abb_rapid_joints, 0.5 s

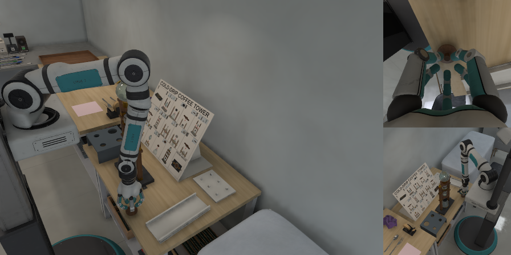R joints 29 70 123 0 -13 42, 317 -141 58, 0 0 -100, 32 -95 0, 34, tips 0 -25 147, 24 -7 147, 15 20 147, -14 20 146, -24 -8 146. Torso joints 882. Base. Camera 20 -925 1012, 52 66 -54, 81 -59 6
MoveAbsJ [28.8,70.1,123.0,0.1,-13.2,42.5], vmax, fine, tool0;
g_MoveTo 33.7;
Set_thumb [0.0,-25.3,146.6];
Set_index [24.0,-7.2,146.6];
Set_middle [14.7,19.9,146.9];
Set_ring [-14.3,19.9,146.3];
Set_little [-23.7,-7.8,146.5];
Set_torso [882.0];
Set_base [0.0,0.0,0.0];

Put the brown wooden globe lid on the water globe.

MoveAbsJ [28.4,70.5,122.7,0.2,-13.5,42.8], vmax, fine, tool0;
g_MoveTo 34.3;
Set_thumb [0.0,-25.8,146.6];
Set_index [24.1,-6.5,146.9];
Set_middle [15.0,19.9,146.9];
Set_ring [-13.7,20.1,146.3];
Set_little [-23.6,-7.8,146.5];
Set_base [0.0,-0.2,0.0];
